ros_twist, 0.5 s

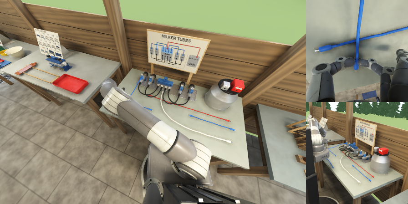R 543 480 18, 2 -10 -99, -58 -81 7, 6, tips 0 -17 157, 30 114 165, 0 12 158, -30 114 166. Base. Head 2 56. Camera 11 160 863, 56 2 -83, 3 -100 0

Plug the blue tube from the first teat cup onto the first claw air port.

twist: {linear: {x: -0.001, y: 0.000, z: 0.048}, angular: {x: 0.00, y: 0.00, z: 0.00}}
gripper: {position: 0.000}
thumb: {thumb_x: 0.000, thumb_y: 0.000, thumb_z: 0.000}
index: {index_x: 0.000, index_y: -0.024, index_z: 0.015}
middle: {middle_x: 0.000, middle_y: 0.000, middle_z: 0.000}
ring: {ring_x: 0.000, ring_y: -0.016, ring_z: 0.010}
cmd_vel: {linear: {x: 0.000, y: 0.000}, angular: {z: 0.000}}
head: {pan: 0.00, tilt: 0.00}
